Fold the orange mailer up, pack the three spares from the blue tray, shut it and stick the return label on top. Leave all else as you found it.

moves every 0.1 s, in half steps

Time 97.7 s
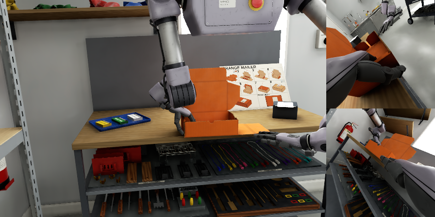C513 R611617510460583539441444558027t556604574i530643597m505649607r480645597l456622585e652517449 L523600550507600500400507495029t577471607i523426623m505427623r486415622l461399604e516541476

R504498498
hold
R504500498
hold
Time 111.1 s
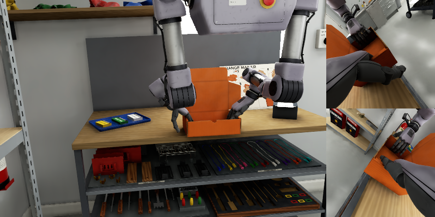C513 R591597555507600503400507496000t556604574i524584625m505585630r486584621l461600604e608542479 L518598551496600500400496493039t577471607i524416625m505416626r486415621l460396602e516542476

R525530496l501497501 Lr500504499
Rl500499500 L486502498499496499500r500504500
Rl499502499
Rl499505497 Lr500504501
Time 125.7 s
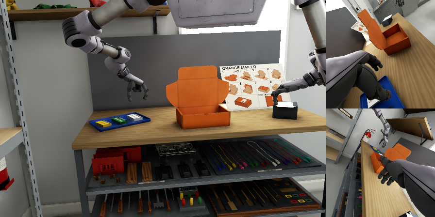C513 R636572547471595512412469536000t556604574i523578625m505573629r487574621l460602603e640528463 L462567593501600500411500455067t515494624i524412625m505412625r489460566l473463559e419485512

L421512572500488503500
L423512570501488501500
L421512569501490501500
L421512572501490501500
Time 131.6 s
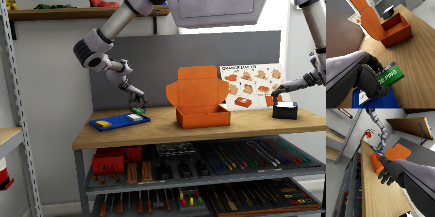C513 R636572547471595512412469536000t556604574i523578625m505573629r487574621l460602603e640528463 L466581591499600500412499452045t515484624i523424625m505424625r488457555l472460551e430504508

L591486451499512499500
L589486452500512497500
L591486451501512499500
L592486449500512500500
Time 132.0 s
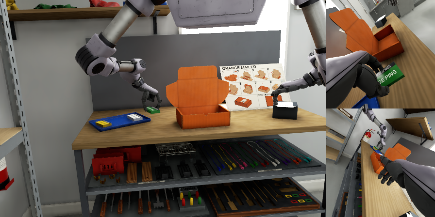C513 R636572547471595512412469536000t556604574i523578625m505573629r487574621l460602603e640528463 L486578580500600500408500460045t515484624i523424625m505424625r488457555l472460551e434511500

L592488455500512500500
L592490466499512499500
L593494492499516499500
L598498516500518500500
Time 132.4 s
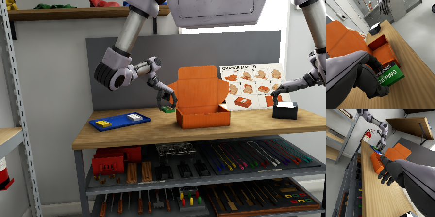C513 R636572547471595511412469536000t556604574i523578625m505573629r487574621l460602603e640528463 L505577575500600500405500470045t515484624i523424625m505424625r488457555l472460551e452525494

L601500532500520500500
L601502532500520500500
L598502530500520500500
L598506530500518500500
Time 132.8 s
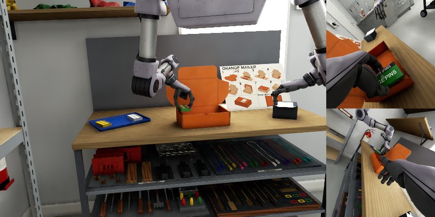C513 R636572547471595512412469536000t556604574i523578625m505573629r487574621l460602603e640528463 L527577582500600500401500484045t515484624i523424625m505424625r488457555l472460551e483535502

L584528527500510500500
L566552521500504500500
L536572509
L513582504
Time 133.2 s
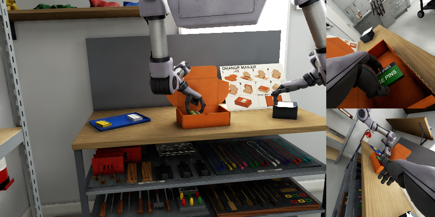C513 R636572547471595512412469536000t556604574i523578625m505573629r487574621l460602603e640528463 L539589585500600500401500488045t515484624i523424625m505424625r488457555l472460551e500536507

L497572500
L497552500
L500528500
hold
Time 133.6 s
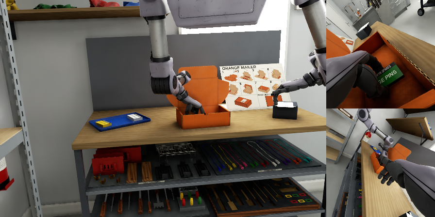C513 R636572547471595512412469536000t556604574i523578625m505573629r487574621l460602603e640528463 L539599585500600500401500487045t515484624i523424625m505424625r488457555l472460551e501535508

Lt502486498m500507498
hold
Lt502489499i500505500m500506499
Lt500496500i500502500m500502500
Lt499500500i500499500m500499500
Lt500501500
Li500499500m500499500
Lt500501500i500499500m500499500
Lt500502500i500497500m500497500
Lt500506500i501494500m500493500r500501503l500501502
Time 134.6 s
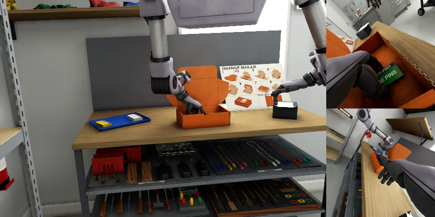C513 R636572547471595512412469536000t556604574i523578625m505573629r487574621l460602603e640528463 L539599585500600500401500487051t515487624i523421625m505421625r488457555l472460551e501536508

Lt500509500i501491500m500490500r500501505l500501504
Lt500510500i501489500m500489500r500501506l501502505
Lr500501505l500501505
Lt500503500r500501505l500501504
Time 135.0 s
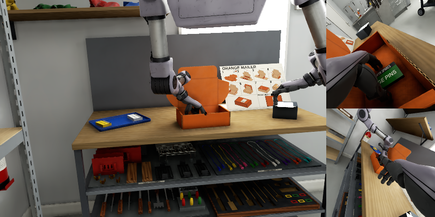C513 R636572547471595512412469536000t556604574i523578625m505573629r487574621l460602603e640528463 L539599585500600500401500487073t515498624i524410625m505410625r489459562l473462557e501536508

Lr500501504l500500503
Lr500501503
L500496500l500500501
L500466500
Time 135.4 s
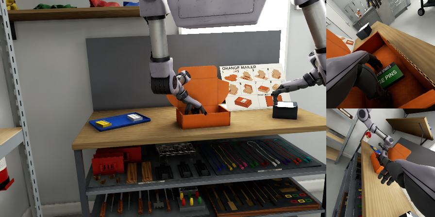C513 R636572547471595512412469536000t556604574i523578625m505573629r487574621l460602603e640528463 L539598585500600500401500487074t515498624i525409625m505409625r489460566l473462559e500536508

L499432501
L491416497
L479420494
L451436484499498501500
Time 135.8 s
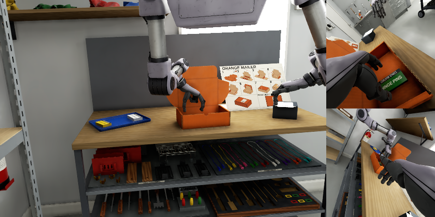C513 R636572547471595512412469536000t556604574i523578625m505573629r487574621l460602603e640528463 L536581584500600501401500487074t515498624i525409625m505409625r489460566l473462559e498536506

L422458478499494501500
L402480470499488499500
L396494468499486499500
L394498466500484500500
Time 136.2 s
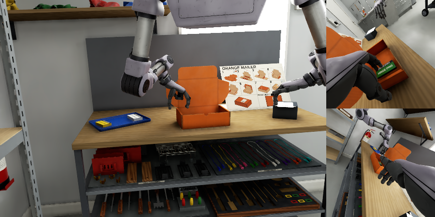C513 R636572547471595512412469536000t556604574i523578625m505573629r487574621l460602603e641528463 L518577579500600500402500480074t515498624i525409625m505409625r489460566l473462559e474534499

L400498472500484500500
L406498489499486499500
L413496514499488499500
L422494548500488500500
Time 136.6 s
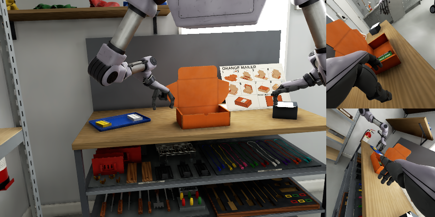C513 R636572547471595512412469536000t556604574i523578625m505573629r487574621l460602603e640528463 L495576578500600500405500469074t515498624i525409625m505409625r489460566l473462559e446520497

L430494571500490500500
L436492585500492500500
L436492588501492501500
L435492587501490501500
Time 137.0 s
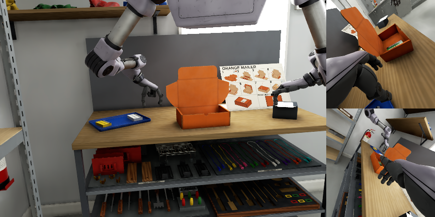C513 R636572547471595512412469536000t556604574i523578625m505573629r487574621l460602603e640528463 L481574596500600500407500462074t515498624i525409625m505409625r489460566l473462559e440514510

L437492584500490500500
L436492585500490500500
L436492585501492501500
L436494585501492501500
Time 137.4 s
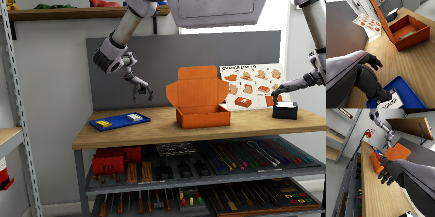C513 R636572547471595512412469536000t556604574i523578625m505573629r487574621l460602603e640528463 L467573614500600500410500456074t515498624i525409625m505409625r489460566l473462559e443512524

L436494588501490501500
L440492581500490503500
L441492577500492503500
L459496555
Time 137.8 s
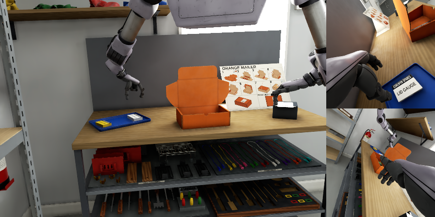C513 R636572547471595512412469536000t556604574i523578625m505573629r487574621l460602603e640528463 L455571631501600500413500450074t515498624i525409625m505409625r489460566l473462559e453506544

L484498526501498501500
hold
hold
L501506496
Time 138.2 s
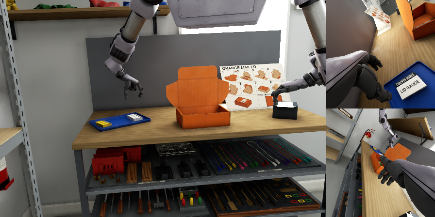C513 R636572547471595512412469536000t556604574i523578625m505573629r487574621l460602603e640528463 L454571632500600500413500450074t515498624i525409625m505409625r489460566l473462559e456503549

L503534473
L506566447t500495500i500503500m500503500l500500499
L508578439t500499500i500501500m500501500l500501500
L508572450t500498500i500501500m500501500l500501500
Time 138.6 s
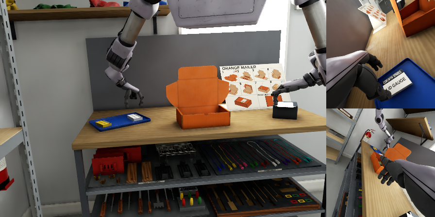C513 R636572547471595511412469536000t556604574i523578625m505573629r487574621l460602603e640528463 L455584622500600500413500450070t515495625i524411625m505411625r489460566l473463559e454509541

L505562474l500500501
L501556490m500501500
L499548501
L499546501
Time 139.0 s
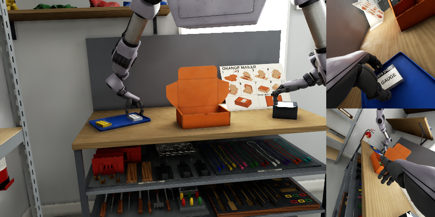C513 R636572547471595512412469536000t556604574i523578625m505573629r487574621l460602603e640528463 L455596620500600500413500450069t515495625i524411625m505411625r489460566l473463560e459510544

L501530501
L503512500
L500502497499500501500m500499500
Lm500498500
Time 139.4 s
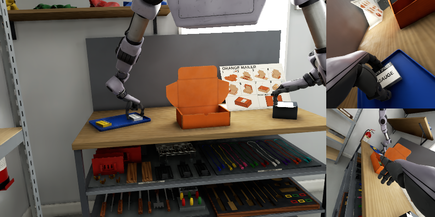C513 R636572547471595512412469536000t556604574i523578625m505573629r487574621l460602603e640528463 L455599620500600500413500450069t515495625i524411625m505412625r489460566l473463560e463506550

hold
Li500501500m500501500
Lt500496500i500504500m500505500
Li500505500
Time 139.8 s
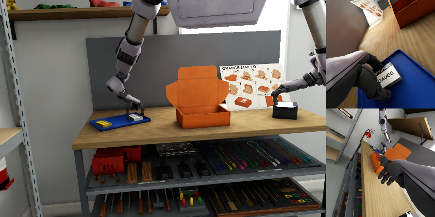C513 R636572547471595512412469536000t556604574i523578625m505573629r487574621l460602603e640528463 L456599620500600500413500450065t515493625i524413625m505414625r489460566l473463560e463507550

Lt500496500i500505500m500505500
Lt500496500i500505500m500505500
Lt500496500i500505500m500505500
Lt500496500i500505500m500505500
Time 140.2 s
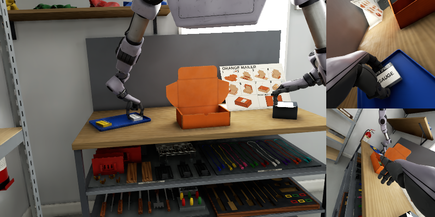C513 R636572547471595512412469536000t556604574i523578625m505573629r487574621l460602603e640528463 L456599620500600500413500450054t515489625i524419625m505420625r489460566l473463560e463507550

Lt500496500i500505500m500505500
Lt500501500i500505500m500500499
Lt500499500i500501500m500501500
Lt500494500i500501500m500503500l500500499
Lt500487499i500503499m500506499r500500497l500500497
Lt501485498i500505499m500506498
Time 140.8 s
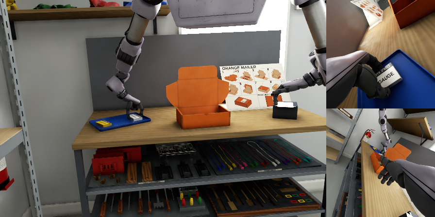C513 R636572547471595512412469536000t556604574i523578625m505573629r487574621l460602603e640528463 L455599620500600500413500450051t515488625i523422625m505422626r489460565l473462559e463507550

Li500506499m500506498r500500497
Li499507499m500508498r500500497l500500498
Ll500500498
Lt501487499r500500497l500500498
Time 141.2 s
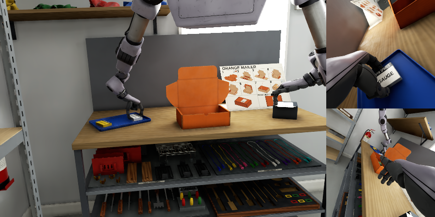C513 R636572547471595512412469536000t556604574i523578625m505573629r487574621l460602603e640528463 L455599620500600500413500450050t515487624i523422625m505422625r489460561l473462556e463507550

Lr500499497l500500498
L497484503
L500464503r500499497l500499498
L501454499
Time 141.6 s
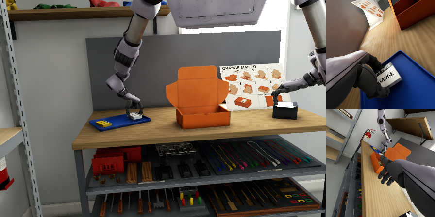C513 R636572547471595512412469536000t556604574i523578625m505573629r487574621l460602603e640528463 L455595621500600500413500450050t515487624i523422625m505423625r488459558l473462554e460509545

L508452491
L525454477500504500500r500499499l500499498
L544460453500506500500
L560472433500508497500
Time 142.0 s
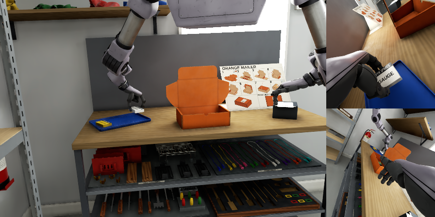C513 R636572547471595512412469536000t556604574i523578625m505573629r487574621l460602603e640528463 L460585615499600500412499452050t515487624i523422625m505423625r488458556l472461552e449513530

L567482426500510497500
L570484426500512497500
L571484424501512499500
L567484426500510500500
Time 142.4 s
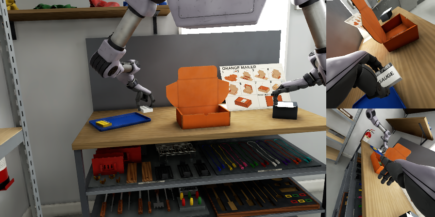C513 R636572547471595511412469536000t556604574i523578625m505573629r487574621l460602603e640528463 L475582599499600500409500459050t515487624i523422625m505423625r488458556l472461551e442515513

L569484424499510499500
L570484423499510499500
L570484423500510497500
L567486426499510499500
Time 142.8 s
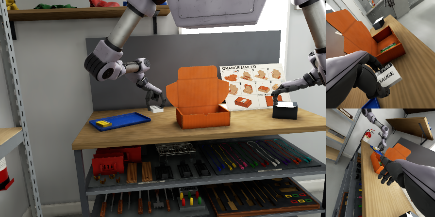C513 R636572547471595511412469536000t556604574i523578625m505573629r487574621l460602603e640528463 L490578582500600500406500465050t515487624i523422625m505423625r488458556l472461551e441517501

L570488440499512499500
L584492472500514500500
L592498507500514500500
L600500528500514500500
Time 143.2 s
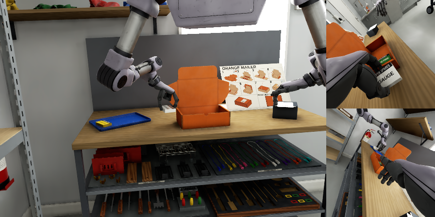C513 R636572547471595512412469536000t556604574i523578625m505573629r487574621l460602603e640528463 L507577575500600500403500474050t515487624i523422625m505423625r488458556l472461551e458528495

L599500533500516500500
L598500530500516500500
L598508530500514500500
L594524528500510500500
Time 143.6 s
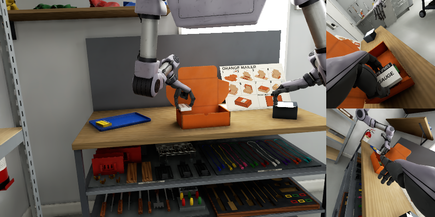C513 R636572547471595512412469536000t556604574i523578625m505573629r487574621l460602603e640528463 L528578582500600500401500485050t515487624i523422625m505423625r488458556l472461551e487536503

L576542525500506500500
L543564513
L517572505
L501562501
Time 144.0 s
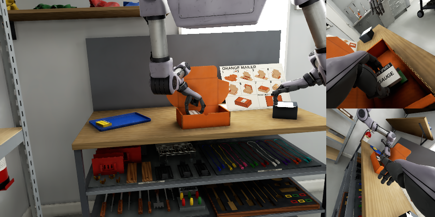C513 R636572547471595512412469536000t556604574i523578625m505573629r487574621l460602603e640528463 L539590585500600500401500488050t515487624i523422625m505423625r488458556l472461551e500536507

L499542501
L497520500
L499506499
hold
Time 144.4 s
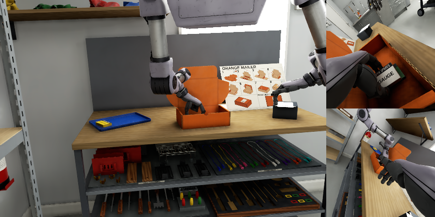C513 R636572547471595512412469536000t556604574i523578625m505573629r487574621l460602603e640528463 L539595585500600500401500488050t515487624i523422625m505423625r488458556l472461551e500536508

hold
Lt501492499i500504500m500504499l500499500
Lt500499500i500501500m500501500l500499500
Lt500501500i500499500m500499500l500501500
L500500500l500501500
Lt500501500i500499500m500499500
Li500499500m500499500
Lt500504500i500496500m500496500
Lt500506500i501492500m500492500r500501504l500501503
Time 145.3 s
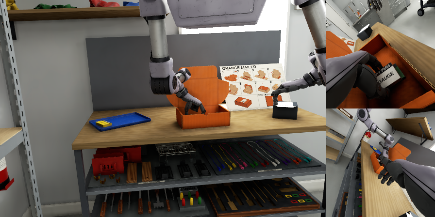C513 R636572547471595512412469536000t556604574i523578625m505573629r487574621l460602603e640528463 L539595585500600500401500488055t515490624i524420625m505420625r488458556l473461551e500536507

Lt500507500i501491500m500490500r500501505l500501505
Lt500504500m500493500r500500506
Lr500501506l500501505
Lr500501505
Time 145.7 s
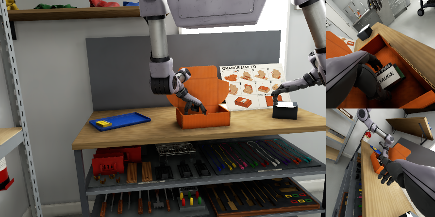C513 R636572547471595512412469536000t556604574i523578625m505573629r487574621l460602603e640528463 L539595585500600500401500488071t515496624i524411625m505410625r489459562l473462557e500536507

Ll500500503
hold
L500486500
L500450500
